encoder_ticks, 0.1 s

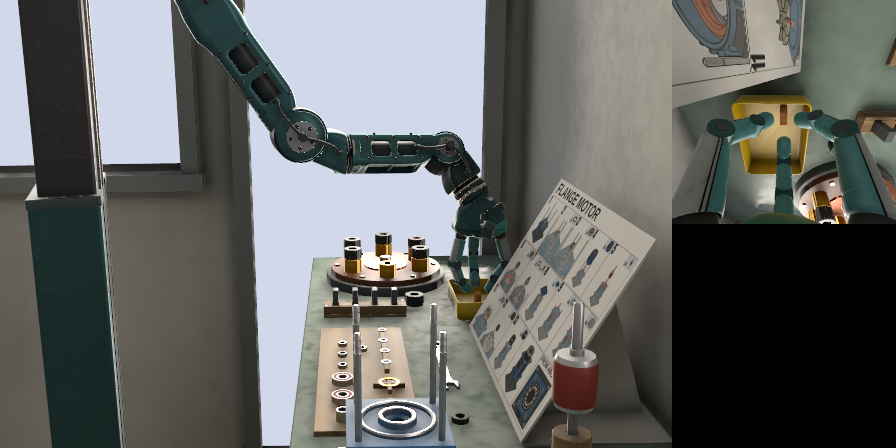R joints 3 26 61 -29 -59 -130, 573 -72 66, 0 0 -100, -72 69 0, 29, tips 0 -23 152, 20 11 152, -19 11 152. Torso joints 777. Camera -9 -1375 505, 23 95 -23, 97 -24 -2
2083,2348,2746,1716,1377,564,29,0,-23,152,20,11,152,-19,11,152,777

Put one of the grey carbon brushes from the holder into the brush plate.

2071,2288,2876,1728,1309,538,17,0,-16,150,12,6,149,-11,7,149,777
